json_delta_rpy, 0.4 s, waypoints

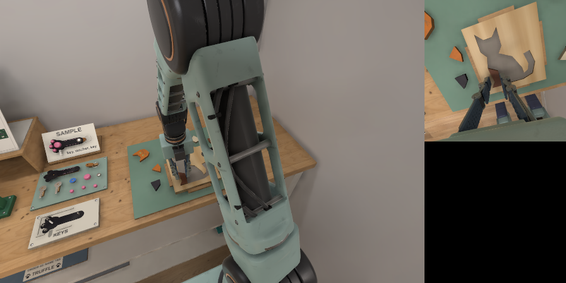R 440 50 61, 0 0 -100, -5 -100 0, 27. Base. Camera -4 105 654, 66 -26 -71, -37 -93 0

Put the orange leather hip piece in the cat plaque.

{"arm": {"position": {"x": 44.1, "y": 47.5, "z": 17.4}, "rotation": {"roll": 0.0, "pitch": -0.1, "yaw": -26.3}, "grip": 0.36}, "base": {"forward": 0.3, "left": -0.4, "turn_left": 0.0}}
